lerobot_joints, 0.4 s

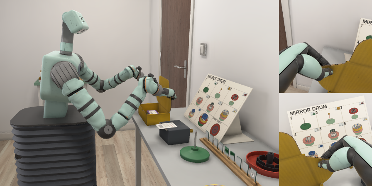R joints 39 13 -5 110 42 -86 96, 605 -103 168, 37 73 -58, 89 -46 0, 0, tips 11 33 104, 15 43 105, 3 46 105. L joints 38 40 -18 115 46 -76 117, 595 158 167, 42 -70 -58, -85 -52 0, 0, tips 11 -32 104, 15 -42 104, 3 -44 106. Torso joints 210. Base. Camera 215 -1356 515, 17 96 -24, 99 -17 0
{"right_j1.pos": 38.6, "right_j2.pos": 13.2, "right_j3.pos": -5.1, "right_j4.pos": 110.2, "right_j5.pos": 42.3, "right_j6.pos": -86.1, "right_j7.pos": 96.4, "right_grip.pos": 0, "right_thumb_x.pos": 11.0, "right_thumb_y.pos": 33.2, "right_thumb_z.pos": 104.5, "right_index_x.pos": 14.9, "right_index_y.pos": 42.9, "right_index_z.pos": 105.4, "right_middle_x.pos": 2.8, "right_middle_y.pos": 46.2, "right_middle_z.pos": 105.2, "left_j1.pos": 38.0, "left_j2.pos": 40.5, "left_j3.pos": -18.0, "left_j4.pos": 115.1, "left_j5.pos": 46.5, "left_j6.pos": -75.7, "left_j7.pos": 117.4, "left_grip.pos": 0, "left_thumb_x.pos": 11.0, "left_thumb_y.pos": -31.7, "left_thumb_z.pos": 103.8, "left_index_x.pos": 14.6, "left_index_y.pos": -41.6, "left_index_z.pos": 104.4, "left_middle_x.pos": 3.3, "left_middle_y.pos": -44.4, "left_middle_z.pos": 105.7, "t1.pos": 210.2, "forward.pos": 0.0, "left.pos": 0.0, "turn_left.pos": 0.0}

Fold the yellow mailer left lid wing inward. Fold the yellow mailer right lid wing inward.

{"right_j1.pos": 37.9, "right_j2.pos": 11.2, "right_j3.pos": -13.2, "right_j4.pos": 114.8, "right_j5.pos": 25.3, "right_j6.pos": -94.4, "right_j7.pos": 117.4, "right_grip.pos": 0, "right_thumb_x.pos": 15.2, "right_thumb_y.pos": 48.2, "right_thumb_z.pos": 98.3, "right_index_x.pos": 16.1, "right_index_y.pos": 32.0, "right_index_z.pos": 101.2, "right_middle_x.pos": 3.5, "right_middle_y.pos": 41.0, "right_middle_z.pos": 102.2, "left_j1.pos": 37.6, "left_j2.pos": 30.6, "left_j3.pos": -19.7, "left_j4.pos": 120.0, "left_j5.pos": 33.3, "left_j6.pos": -96.0, "left_j7.pos": 135.3, "left_grip.pos": 0, "left_thumb_x.pos": 15.0, "left_thumb_y.pos": -44.7, "left_thumb_z.pos": 98.8, "left_index_x.pos": 16.8, "left_index_y.pos": -34.8, "left_index_z.pos": 101.6, "left_middle_x.pos": 3.7, "left_middle_y.pos": -37.3, "left_middle_z.pos": 102.5, "t1.pos": 210.0, "forward.pos": 0.0, "left.pos": 0.0, "turn_left.pos": 0.0}
